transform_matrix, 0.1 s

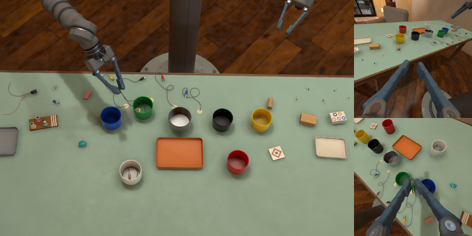R 418 -503 986, 54 21 -81, 36 -93 -1, 9. L 424 228 943, 45 -79 -42, -88 -47 -5, 23. Camera 1294 -754 2422, -41 24 -88, 45 89 3
right matrix: 0.760 0.358 0.542 0.418 0.287 -0.934 0.214 -0.503 0.583 -0.007 -0.813 0.986; gripper: 0.009
left matrix: 0.158 -0.879 0.451 0.424 -0.389 -0.475 -0.790 0.228 0.908 -0.051 -0.417 0.943; gripper: 0.023

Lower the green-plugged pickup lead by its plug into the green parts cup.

right matrix: 0.731 0.350 0.586 0.472 0.274 -0.937 0.218 -0.469 0.625 0.001 -0.780 0.980; gripper: 0.007
left matrix: 0.157 -0.879 0.450 0.424 -0.389 -0.474 -0.790 0.228 0.908 -0.051 -0.416 0.943
